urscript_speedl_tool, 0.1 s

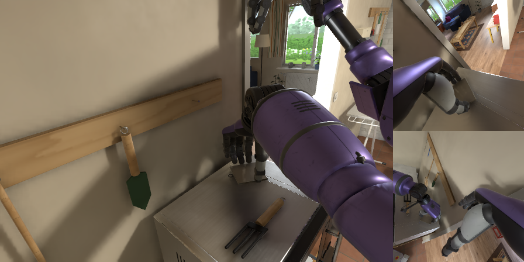R 296 -2 776, 0 100 0, -100 0 2, 168, tips 26 -19 216, 37 182 218, 7 183 219, -22 184 213, -49 181 180. L 165 471 672, 0 100 0, 14 0 -99, 91, tips 26 -22 218, 37 -139 219, 7 -140 219, -22 -140 213, -48 -154 192. Camera 501, -4 42 91, 100 9 0

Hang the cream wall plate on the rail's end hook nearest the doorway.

speedl(in_tool([0.000, 0.000, 0.000, 0.00, 0.00, 0.00]), a=5) # right
rq_move(0) # right
set_thumb([0.000, 0.000, 0.000]) # right
set_index([0.000, 0.000, 0.000]) # right
set_middle([0.000, 0.000, 0.000]) # right
set_ring([0.000, 0.000, 0.000]) # right
set_little([0.000, 0.000, 0.000]) # right
speedl(in_tool([0.000, 0.000, 0.000, 0.00, 0.00, 0.00]), a=5) # left
rq_move(129) # left
set_thumb([0.000, -0.009, 0.000]) # left
set_index([0.000, 0.015, 0.000]) # left
set_middle([0.000, 0.011, 0.000]) # left
set_ring([0.000, 0.016, 0.000]) # left
set_little([0.000, 0.000, 0.000]) # left
